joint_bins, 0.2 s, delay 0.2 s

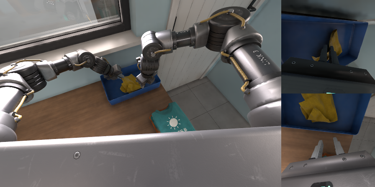R joints 87 9 -106 100 -72 -13 140, 489 -50 156, 13 5 -99, 65 -76 5, 34. L joints 65 28 -87 80 -46 -11 140, 602 102 85, 25 -46 -85, 10 -87 49, 8. Torso joints 807. Base. Camera 116 -3 724, 48 -3 -88, -6 -100 0

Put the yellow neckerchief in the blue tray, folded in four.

128 128 128 128 128 128 128 79 143 129 125 148 110 120 136 13 128 128 128 128
